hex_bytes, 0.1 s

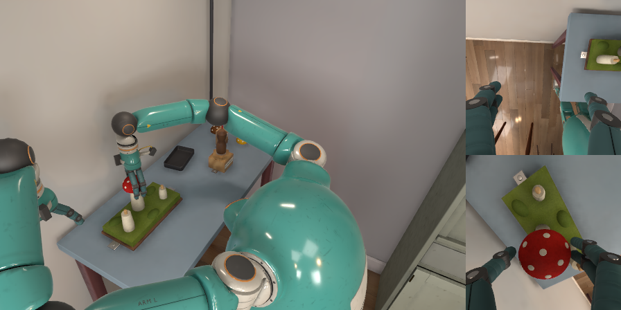R -294 724 769, -2 100 -1, 54 0 -84, 85, tips 0 -52 145, 12 50 147, -12 50 147. L -372 586 430, -1 100 1, 48 0 88, 126, tips 0 75 145, 12 -74 147, -12 -74 147. Base. Camera 865, 3 61 80, 100 -5 0

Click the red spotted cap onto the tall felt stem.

7FF7FA7B47FF80F80E517800800800800800800800800800800800800800800800000800800800800800800800800800800800800
